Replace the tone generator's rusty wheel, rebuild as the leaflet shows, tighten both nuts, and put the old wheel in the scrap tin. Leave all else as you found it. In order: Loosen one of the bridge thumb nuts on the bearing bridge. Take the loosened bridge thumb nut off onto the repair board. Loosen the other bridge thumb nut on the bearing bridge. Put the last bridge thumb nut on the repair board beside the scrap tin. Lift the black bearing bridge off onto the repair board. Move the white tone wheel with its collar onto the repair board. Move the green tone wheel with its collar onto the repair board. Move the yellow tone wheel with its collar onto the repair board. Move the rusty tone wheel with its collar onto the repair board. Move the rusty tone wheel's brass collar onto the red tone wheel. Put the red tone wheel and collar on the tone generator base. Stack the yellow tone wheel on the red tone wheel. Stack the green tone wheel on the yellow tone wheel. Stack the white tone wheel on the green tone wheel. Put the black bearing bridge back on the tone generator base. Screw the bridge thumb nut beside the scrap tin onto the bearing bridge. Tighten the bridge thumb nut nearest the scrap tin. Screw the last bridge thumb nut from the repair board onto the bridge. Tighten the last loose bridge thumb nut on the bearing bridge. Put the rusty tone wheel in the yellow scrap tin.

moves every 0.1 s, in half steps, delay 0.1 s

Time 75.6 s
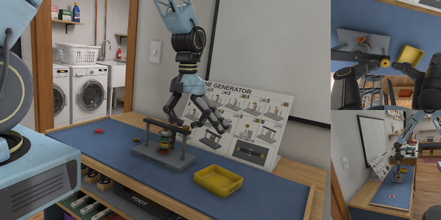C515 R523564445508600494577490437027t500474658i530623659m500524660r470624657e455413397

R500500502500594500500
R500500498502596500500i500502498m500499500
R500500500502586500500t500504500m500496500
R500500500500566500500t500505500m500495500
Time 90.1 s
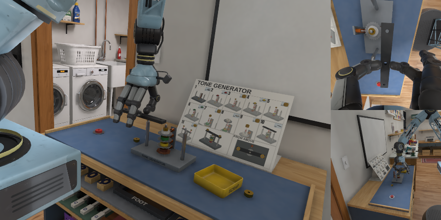C515 R479563459501600500442500418018t500478658i530597676m500519660r470594677e489417375

R400540512
R400540512
R403538511
R409538510
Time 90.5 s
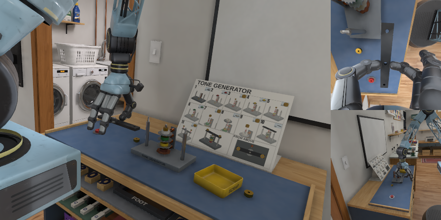C515 R457573461501600499442500418018t500478658i530597676m500519660r470594677e483419388

R424546508502498500500
R443556506
R468566504
R487570503
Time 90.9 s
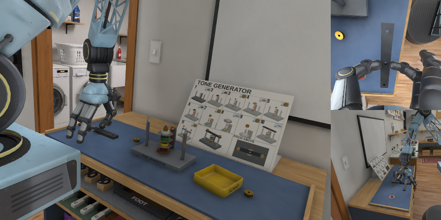C515 R442584463501600500443500418018t500478658i530597676m500519660r470594677e478425403

R496558499
R500542500t500507496i500499500m500490495
R500524500t500502499m500496499
R500514500t500499500i500501500m500501500
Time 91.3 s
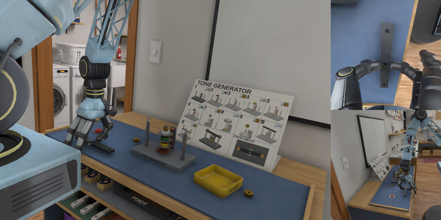C515 R442596463500600500443500418018t500478658i530596676m500519660r470594677e478430411

R500504498500502500500i500501500
Rt500499500m500502500
R502500500500502500500t500498500m500502500
Rt500496500m500503500
